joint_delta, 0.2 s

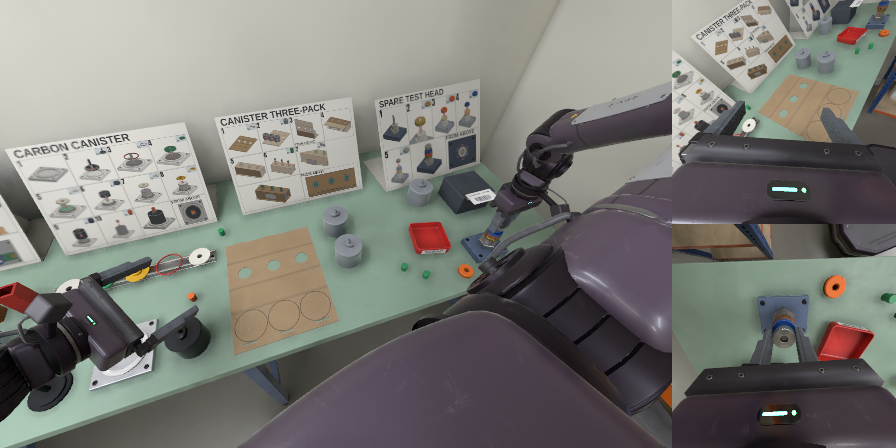R joints 11 119 -66 90 -37 29 100, 211 -675 109, 0 0 -100, 28 96 0, 31. L joints 27 61 -35 127 -42 -1 -137, 456 49 238, 37 -81 -45, -91 -22 -34, 110. Torso joints 825. Base. Camera 115 -49 652, 51 -40 -76, -61 -79 0

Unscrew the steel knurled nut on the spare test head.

R434517519508553512262469 L500499500500500500500500 B500500500
